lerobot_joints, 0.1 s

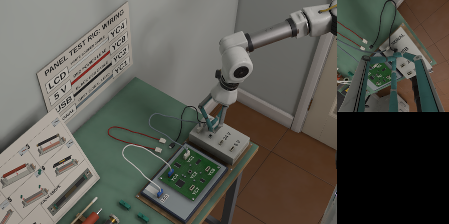R joints 106 67 -116 110 -89 63 33, 489 -251 92, 17 15 -97, -97 -13 -19, 1, tips 0 3 193, 9 1 200, -6 8 200. Torso joints 389. Base. Camera 142 731 1437, 29 -56 -78, -89 -46 0
{"j1.pos": 106.4, "j2.pos": 66.8, "j3.pos": -116.4, "j4.pos": 109.9, "j5.pos": -88.7, "j6.pos": 63.3, "j7.pos": 33.0, "grip.pos": 1, "thumb_x.pos": 0.0, "thumb_y.pos": 2.6, "thumb_z.pos": 192.8, "index_x.pos": 8.9, "index_y.pos": 1.4, "index_z.pos": 200.1, "middle_x.pos": -5.5, "middle_y.pos": 7.8, "middle_z.pos": 199.9, "t1.pos": 389.0, "forward.pos": 0.0, "left.pos": 0.0, "turn_left.pos": 0.0}

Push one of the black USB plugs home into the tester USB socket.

{"j1.pos": 103.2, "j2.pos": 73.2, "j3.pos": -114.9, "j4.pos": 107.8, "j5.pos": -82.1, "j6.pos": 56.7, "j7.pos": 13.0, "grip.pos": 0, "thumb_x.pos": 0.0, "thumb_y.pos": 4.1, "thumb_z.pos": 191.6, "index_x.pos": 5.9, "index_y.pos": 3.5, "index_z.pos": 199.6, "middle_x.pos": -5.9, "middle_y.pos": 3.3, "middle_z.pos": 199.3, "t1.pos": 389.0, "forward.pos": -0.1, "left.pos": 0.1, "turn_left.pos": 0.0}
